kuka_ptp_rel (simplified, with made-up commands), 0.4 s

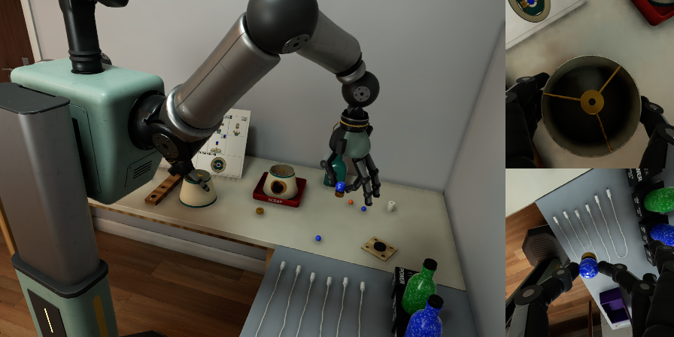R joints 20 140 -31 122 -60 37 -152, 292 -540 375, -1 0 -100, -15 -99 0, 20, tips 0 -21 144, 23 78 145, 0 17 146, -23 77 145. L joints 89 29 -126 117 -32 -45 -134, 512 61 78, 53 -23 -82, -40 -92 0, 110, tips 0 66 145, 23 -56 147, 0 -61 146, -23 -66 146. Torso joints 753. Base. Camera -488 -704 826, 78 41 -48, 48 -87 5

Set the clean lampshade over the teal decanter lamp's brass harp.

R: GRIP(5.5)
L: PTP_REL {A1 0.17, A2 0.05, A3 0.11, A4 0.09, A5 -0.25, A6 0.13, A7 0.17}
L: GRIP(94.2)
L: SET_thumb({thumb_x 0.0, thumb_y -9.7, thumb_z 0.9})
L: SET_index({index_x 0.0, index_y 1.6, index_z 0.3})
L: SET_middle({middle_x 0.0, middle_y 1.6, middle_z -0.2})
L: SET_ring({ring_x 0.0, ring_y 7.4, ring_z 1.0})
